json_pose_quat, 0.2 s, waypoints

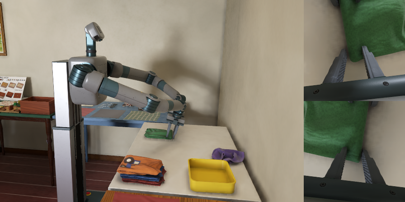R 571 202 801, -24 15 -96, 97 1 -24, 37. L 571 326 803, -24 -16 -96, -97 0 24, 38. Base. Camera 626 -1589 1472, -11 97 -22, 99 11 2
{"right": {"position": [0.571, 0.202, 0.801], "rotation": [0.140, -0.704, -0.695, 0.033], "gripper": 0.037}, "left": {"position": [0.571, 0.326, 0.803], "rotation": [0.141, 0.707, -0.693, -0.029], "gripper": 0.038}, "base": [0.000, 0.000, 0.000]}

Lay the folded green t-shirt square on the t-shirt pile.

{"right": {"position": [0.567, 0.201, 0.799], "rotation": [0.139, -0.704, -0.695, 0.031], "gripper": 0.022}, "left": {"position": [0.567, 0.326, 0.801], "rotation": [0.142, 0.706, -0.693, -0.031], "gripper": 0.022}}
